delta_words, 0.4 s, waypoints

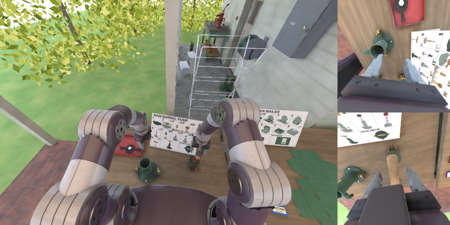R 183 715 356, 0 100 0, 99 0 -17, 70. L -143 661 383, 0 100 0, 49 0 87, 60. Base. Camera 961, 0 72 69, 100 0 0

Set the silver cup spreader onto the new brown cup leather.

R right 0 tipaway 0 close 69 L right 0 B500500500
